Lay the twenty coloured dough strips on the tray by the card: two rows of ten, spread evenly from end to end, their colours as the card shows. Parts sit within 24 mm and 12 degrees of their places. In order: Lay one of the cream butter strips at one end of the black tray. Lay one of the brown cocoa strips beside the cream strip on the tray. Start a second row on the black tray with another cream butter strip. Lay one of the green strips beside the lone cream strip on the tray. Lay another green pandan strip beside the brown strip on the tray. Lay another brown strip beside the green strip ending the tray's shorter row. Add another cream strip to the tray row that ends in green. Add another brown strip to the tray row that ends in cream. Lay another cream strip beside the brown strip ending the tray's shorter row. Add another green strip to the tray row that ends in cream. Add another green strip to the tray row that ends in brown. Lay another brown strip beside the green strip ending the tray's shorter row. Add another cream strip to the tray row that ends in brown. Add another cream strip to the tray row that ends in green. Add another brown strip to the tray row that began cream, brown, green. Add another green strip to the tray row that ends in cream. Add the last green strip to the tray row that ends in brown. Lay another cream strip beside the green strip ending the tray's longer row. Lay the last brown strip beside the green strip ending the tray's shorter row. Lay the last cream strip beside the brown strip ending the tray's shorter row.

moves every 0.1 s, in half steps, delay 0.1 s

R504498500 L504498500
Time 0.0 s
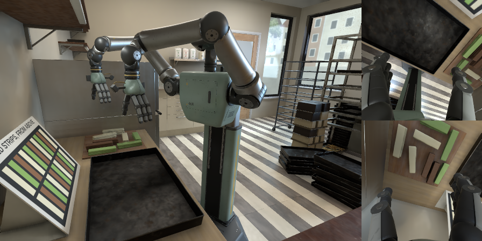C516 R381544522500600499575500433126t500425645i523574647m500574647r477574647e438462574 L450547444500600500425500567126t500576645i523426647m500426647r477426647e526466430

B501503506
B503510521
R504496497 B505520538
L507500490 B507527551
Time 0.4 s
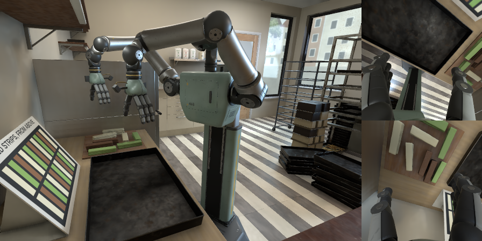C516 R382544514500600499577499436126t500425645i523574647m500574647r477574647e437462570 L454547439501600500423501563126t500576645i523426647m500426647r477426647e530466428

B507530558
B507527554
B505522543
B503513525
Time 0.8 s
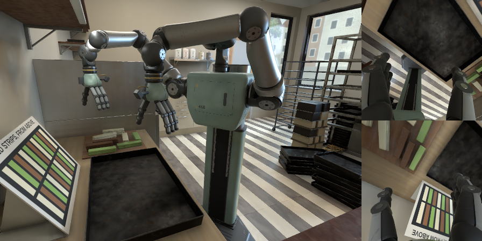C516 R395543472500600500587500451126t500425645i523574647m500574647r477574647e438462536 L479548410500600501413500549126t500576645i523426647m500426647r477426647e556466415

B501505513
B502503517
B504507533
B507512549
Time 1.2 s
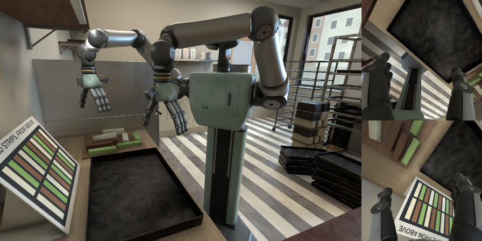C516 R397544466501600499589499455126t500425645i523574647m500574647r477574647e439463531 L484547408501600500410501545126t500576645i523426647m500426647r477426647e560466414

B508514557
B508515556
B506512546
B504508531
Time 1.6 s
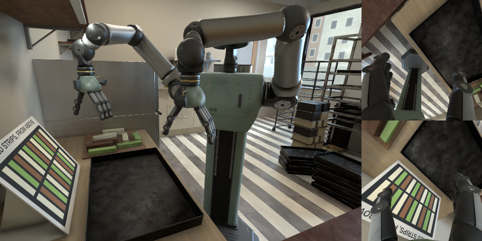C516 R411543432500600500596500471126t500425645i523574647m500574647r477574647e440462506 L507548389500600501404500529126t500576645i523426647m500426647r477426647e579466410

hold
hold
hold
hold
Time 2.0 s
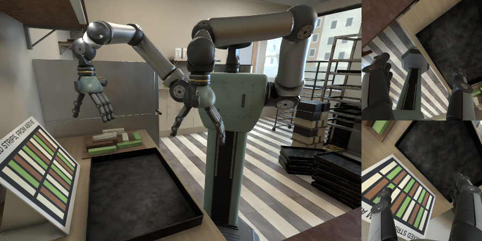C516 R414544427500600499597499474126t500425645i523574647m500574647r477574647e441462499 L510547388500600500403500526126t500576645i523426647m500426647r477426647e585466410

hold
hold
hold
hold
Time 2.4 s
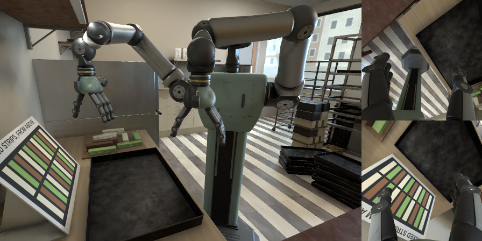C516 R414543427500600500597500474126t500425645i523574647m500574647r477574647e441462498 L511548387500600501403500526126t500576645i523426647m500426647r477426647e585466410

hold
hold
E497500
E479500
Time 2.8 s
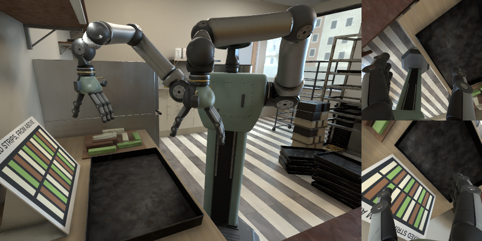C516 R414544427500600499597499474126t500425645i523574647m500574647r477574647e441462498 L510547388501600501403500526126t500576645i523426647m500426647r477426647e585466410

E450500
E422500
E410500
E420500
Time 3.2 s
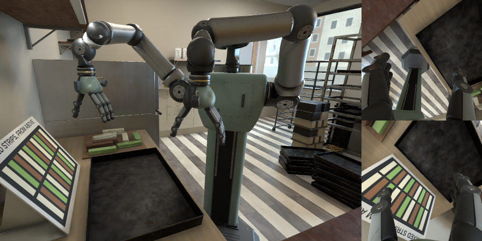C516 R414544427500600499597499474126t500425645i523574647m500574647r477574647e441462498 L511547388500600501403500526126t500576645i523426647m500426647r477426647e585466410

E447500
hold
hold
hold
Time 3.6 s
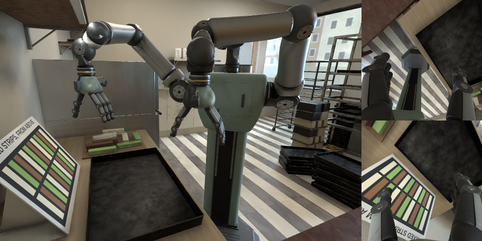C516 R414544427500600499597499474126t500425645i523574647m500574647r477574647e441462498 L511547388500600501403500526126t500576645i523426647m500426647r477426647e585466410

hold
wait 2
R501502516500504500500 L512498504
R499508533500510500500 L524498505
R496516561500516500500 L544498511
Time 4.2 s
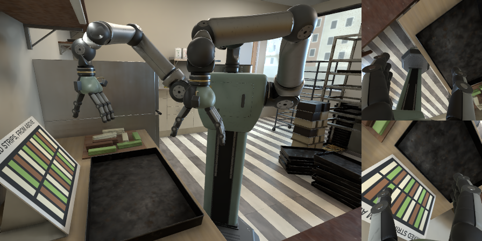C516 R414544428500600500596499473126t500425645i523574647m500574647r477574647e441463499 L511548388501600501403500526126t500576645i523426647m500426647r477426647e586466409

R495522585500522500500e501510570 L561498513e556480499
R493522597500528500500e508510578 L573498515e569478501
R493518602500530500500e517506578 L581498517e575488493
R492518604502530501500e526502573 L584500516e579494491
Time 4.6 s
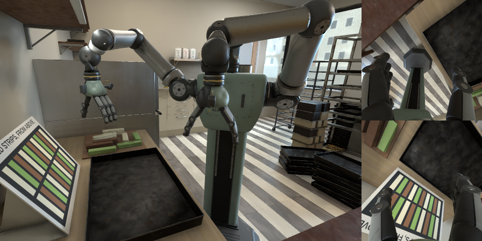C516 R412549444500600499591499458126t500425645i523574647m500574647r477574647e440466515 L523547390500600500403500526126t500576645i523426647m500426647r477426647e598462409

R491516603502528501500e528506573 L585500514e578496497
R489512602502528501500e527512570 L585500514
R490510605502528501500e531514567 L582500515
R491510605502530501500e535512565 L582500515
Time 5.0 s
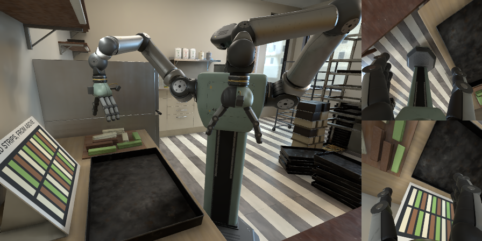C516 R409553467500600499579499439126t500425645i523574647m500574647r477574647e446468532 L541547393500600501403500526126t500576645i523426647m500426647r477426647e616461407

R490510603500530500500e536510557 L581498517
R490512603500528500500 L584500516
R491512601502528501500 L582500515
R491512603502528501500 L580500514
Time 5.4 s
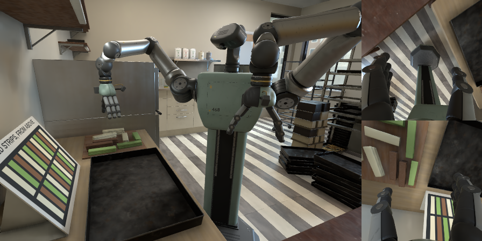C516 R406556492500600499562499422126t500425645i523574647m500574647r477574647e457471549 L561548396500600500403500526126t500576645i523426647m500426647r477426647e638463410

R490514600502528501500e530520542 L574498513
R491512588502524501500e517536542 L561500513
R493510575502522501500e509542540 L548500511
R496508552502514501500e504532527 L533500506
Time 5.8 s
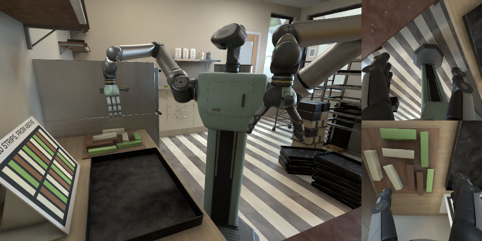C516 R404559511500600499547499412126t500425645i523574647m500574647r477574647e462476556 L575547398500600501403500525126t500576645i523426647m500426647r477426647e649466413

R498504530502508501500e502518514 L521498504
R500500513 L510500503
L504500500
hold
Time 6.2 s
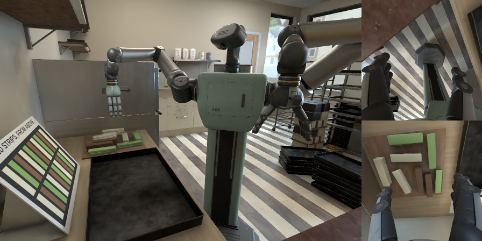C516 R403560519500600500540500408126t500425645i523574647m500574647r477574647e463481561 L579547399500600501403500525126t500576645i523426647m500426647r477426647e654467415

hold
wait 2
L504498502
R504496502 L505498503
hold
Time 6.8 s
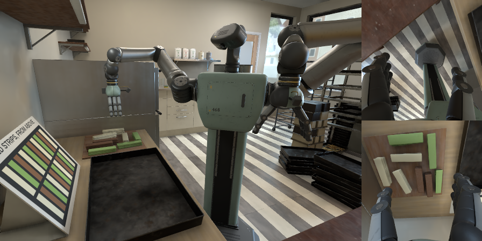C516 R403560519500600500540500408126t500425645i523574647m500574647r477574647e463481561 L579547399501600501403500525126t500576645i523426647m500426647r477426647e654467415

hold
hold
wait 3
Re496500504 Le501490498
Re493496505 Le501486494
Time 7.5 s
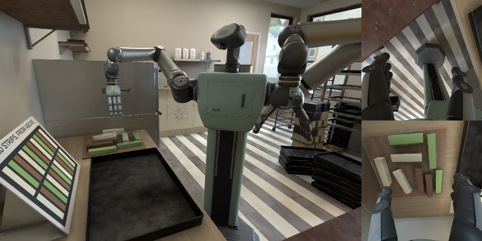C516 R403560519500600500540500408126t500425645i523574647m500574647r477574647e463480561 L580547399501600501403500525126t500576645i523426647m500426647r477426647e654467415

R504500502e493490505 Le500484491
Re496488504 L504502502e501486489
Re493486505 L504502502e499484488
Re493484505 Le498480486
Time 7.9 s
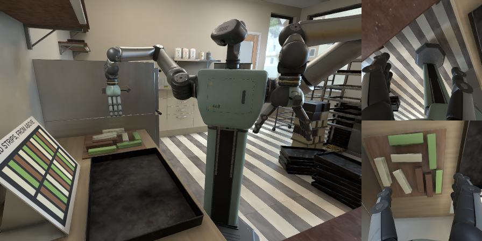C516 R403560519500600500540500408126t500425645i523574647m500574647r477574647e462479562 L580547399501600501403500525126t500576645i523426647m500426647r477426647e654464414

R502500501e491482504 Le498478486
Re491480504 Le497476483
Re491478504 Le496476482
Re491478504 Le496476482
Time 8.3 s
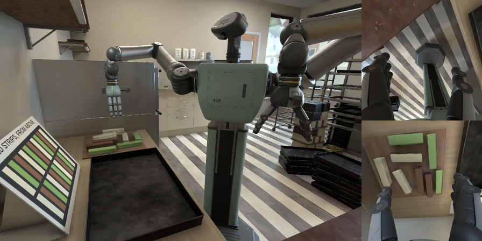C516 R403560519500600500540500408126t500425645i523574647m500574647r477574647e460475563 L580548399501600501403501525126t500576645i523426647m500426647r477426647e653459410

Re491480504 Le496476482
Re491478504 Le494474481
Re489476504 Le494476481
R504498502e490476502 L502498501e492476480
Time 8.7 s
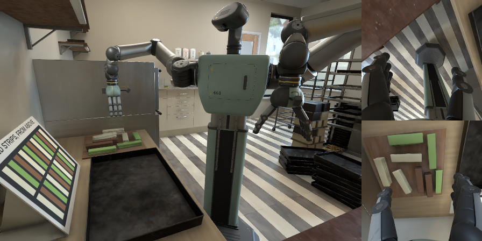C516 R403560519500600500540500408126t500425645i523574647m500574647r477574647e458470564 L580548399501600501403501525126t500576645i523426647m500426647r477426647e652453406

Re490476502 Le492476480
Re490476502 Le491476482
Re490476502 Le491478482
Re490476502 L503498504e491478482
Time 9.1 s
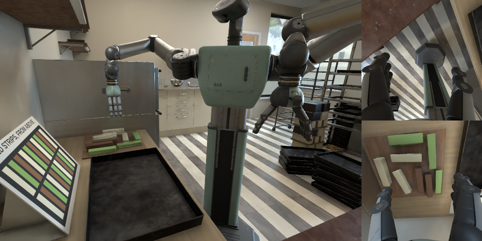C516 R403560519500600500540500408126t500425645i523574647m500574647r477574647e456464564 L580548399501600501403501525126t500576645i523426647m500426647r477426647e650448402

Re489476499 Le491478482
Re489476499 Le491480482
R504496502e489478499 Le491480482
Re489478499 Le490480484
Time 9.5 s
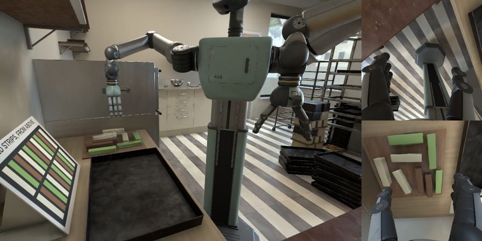C516 R403560519500600500540500408126t500425645i523574647m500574647r477574647e453458564 L580548399501600501403501525126t500576645i523426647m500426647r477426647e647442397

Re489480499 Le492482485
Re492484498 L502498501e493488487
Re494488499 L502496501e496490491
R504496502 Le496492494
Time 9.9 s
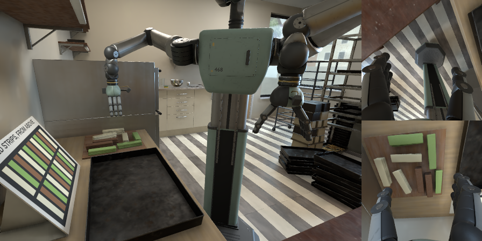C516 R403560519500600500540500408126t500425645i523574647m500574647r477574647e452455564 L580548399501600501403501525126t500576645i523426647m500426647r477426647e645440395

hold
hold
hold
hold
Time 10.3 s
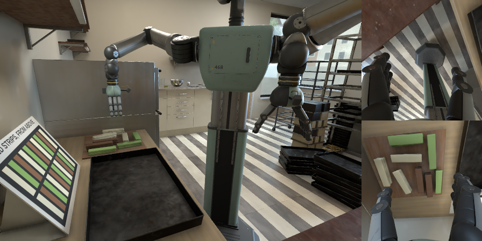C516 R403560519500600500540500408126t500425645i523574647m500574647r477574647e451454564 L580547399501600501403501525126t500576645i523426647m500426647r477426647e645439394

R495496506t500501500i500499500m500499500r500499500
R484496514500498500500t500505500i500495500m500495500r500495500
R468498524500494500500t500508500i500492500m500492500r500492500
R454498533498492499500t500510500i500490500m500490500r500490500
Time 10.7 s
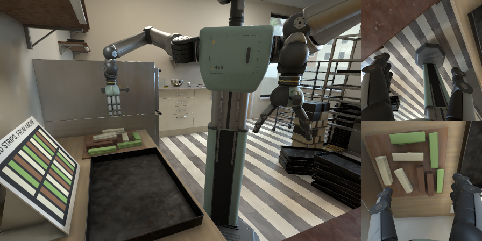C516 R400560521500600500541500409125t500427645i523571647m500571647r477571647e451454564 L580547399501600501403501525126t500576645i523426647m500426647r477426647e645439394

R444500544500490500500t500510500i500490500m500490500r500490500
R440504548500488500500t500508500i500489500m500489500r500489500
R440520543500488500500t500507499i500489499m500489499r500489499
R447536538499488502500t500506499i500489499m500489499r500489499
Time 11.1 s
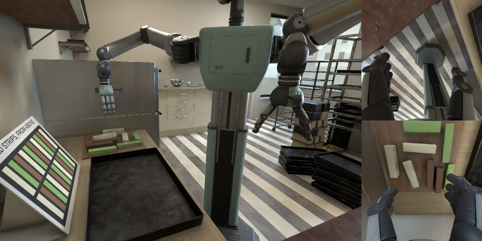C516 R387561529501600500548499412102t500438646i523558647m500558647r477558647e447453560 L580547399501600501403501525126t500576645i523426647m500426647r477426647e645439394

R460554531501488503500t500506500i500489500m500489500r500489500
R472566524502488501500t500507500i500489500m500489500r500489500
R483574516500490500500t500508499i500489500m500489500r500489500
R490576511499490502500t500509500i500488500m500488500r500488500
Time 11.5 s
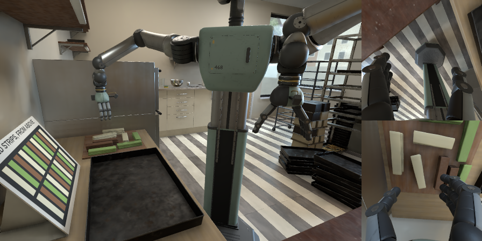C516 R379575535501600500556499417083t500444645i523545647m500545647r477545647e439459555 L580547399501600501403501525126t500576645i523426647m500426647r477426647e645439394

R495574506499488502500t500510500i500488500m500488500r500488500e478542486
R497570505501490503500t500510500i500495500m500495500r500495500
R500558504501492503500t500510500i500495500m500495500r500495500
R501544503500494500500t500510500i500497500m500497500r500497500
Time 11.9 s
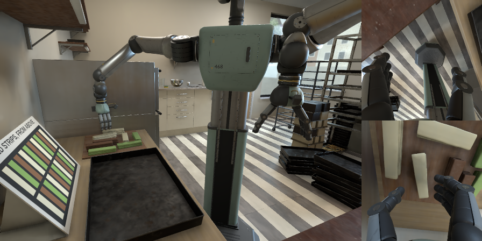C516 R377591536500600500562500422062t500454645i523534646m500534646r477534646e433468551 L580547399501600501403501525126t500576645i523426647m500426647r477426647e645439394

R502528501500496500500t500510500
R502516501t500502500
Rt500510498i500493499m500493499r500493499
R504500502t500502500i500499500m500499500r500499500
